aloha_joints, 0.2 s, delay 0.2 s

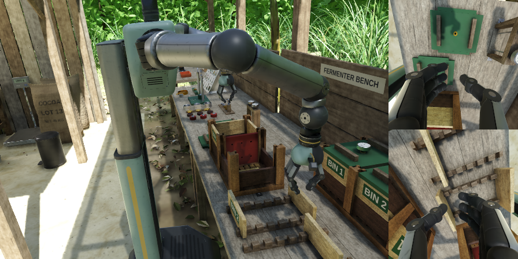R joints 99 60 -125 89 -65 7 -51, 493 -442 171, -7 1 -100, -98 17 7, 22, tips 0 -21 145, 23 19 147, 0 19 147, -23 18 147. L joints 111 77 -127 115 -73 -4 -48, 405 432 219, 0 1 -100, 99 10 0, 24, tips 0 22 145, 23 -20 147, 0 -20 147, -23 -20 147. Torso joints 842. Base. Camera 152 -1165 690, 2 93 -38, 99 -6 -8
[1.937, 1.350, -2.222, 2.012, -1.272, -0.063, -0.838, 0.19, 0.000, 0.022, 0.145, 0.023, -0.020, 0.147, 0.000, -0.020, 0.147, -0.023, -0.020, 0.147, 1.723, 1.042, -2.182, 1.558, -1.141, 0.124, -0.892, 0.17, 0.000, -0.021, 0.145, 0.023, 0.019, 0.147, 0.000, 0.019, 0.147, -0.023, 0.018, 0.147, 0.842, 0.000, 0.000, 0.000]

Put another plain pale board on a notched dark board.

[1.940, 1.352, -2.220, 2.014, -1.278, -0.060, -0.838, 0.19, 0.000, 0.022, 0.145, 0.023, -0.021, 0.147, 0.000, -0.021, 0.147, -0.023, -0.021, 0.147, 1.615, 1.021, -2.200, 1.281, -1.058, 0.192, -1.343, 0.18, 0.000, -0.021, 0.145, 0.023, 0.019, 0.147, 0.000, 0.019, 0.147, -0.023, 0.019, 0.147, 0.840, 0.000, 0.000, 0.000]
